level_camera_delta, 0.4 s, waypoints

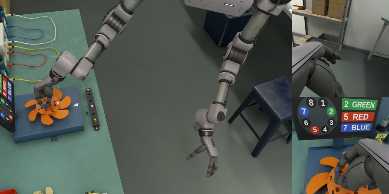R -342 1053 764, 3 89 -45, -96 15 22, 0, tips 14 39 124, 21 56 126, 5 45 63, -12 42 56, -28 39 51. L 340 1226 589, -47 71 -53, -72 4 69, 96, tips 15 12 123, 26 -105 124, 5 -106 125, -16 -106 122, -40 -102 103. Base. Camera 1978, 7 78 62, 100 -8 0

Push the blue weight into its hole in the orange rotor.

R499509500500500501500t504510497i499489495m500500500r500501500l500501500 L500500501500500500500 B500500500
